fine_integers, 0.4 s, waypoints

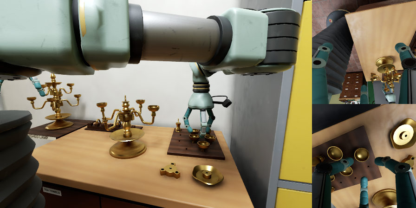R 401 -572 993, -1 0 -100, -41 91 0, 55, tips 0 -35 146, 31 18 146, -31 18 147. L 429 73 1153, -14 -28 -95, 99 4 -15, 142, tips 0 82 147, 71 -41 147, -71 -41 147. Base. Camera -133 -394 1198, 98 -2 -18, -3 -100 -2
40141,-57223,99297,6513,-30678,-20,5459,0,-3496,14633,3079,1759,14625,-3061,1790,14672,42922,7251,115308,20622,22019,-4560,14210,0,8200,14657,7110,-4104,14653,-7109,-4104,14653,0,0,0

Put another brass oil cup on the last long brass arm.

39725,-58789,97475,6504,-30703,59,5436,0,-3506,14632,3059,1792,14584,-3014,1746,14680,42925,7281,115304,20620,21986,-4585,14210,0,8202,14656,7110,-4104,14652,-7110,-4105,14652,-9,-17,-1
